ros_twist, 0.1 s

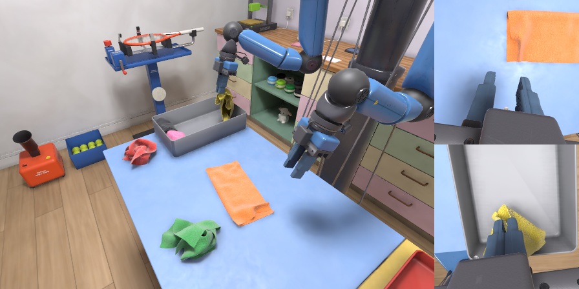R 336 -363 176, 29 1 -96, 5 -100 0, 4. L 458 142 186, 35 -13 -93, -35 -94 0, 28. Base. Camera 850 402 607, -42 -66 -62, -83 56 -3

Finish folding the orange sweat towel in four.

right_twist: {linear: {x: 0.031, y: 0.002, z: 0.039}, angular: {x: 0.01, y: -0.09, z: 0.00}}
right_gripper: {position: 0.000}
left_twist: {linear: {x: -0.001, y: 0.010, z: 0.002}, angular: {x: -0.03, y: -0.05, z: -0.04}}
left_gripper: {position: 0.028}
cmd_vel: {linear: {x: 0.000, y: 0.000}, angular: {z: 0.00}}
